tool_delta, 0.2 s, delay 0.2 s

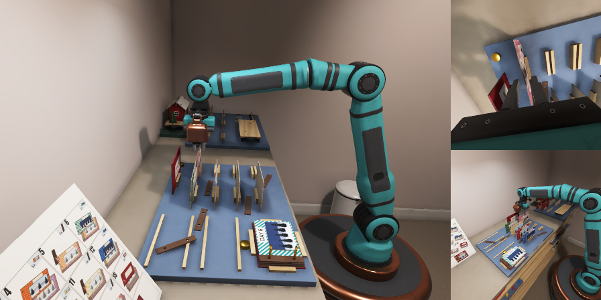R -79 409 993, 0 100 0, 100 0 -1, 24. Base. Camera 532, 2 38 92, 100 -5 0

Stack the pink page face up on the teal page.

R500500503500500500476 B500500500
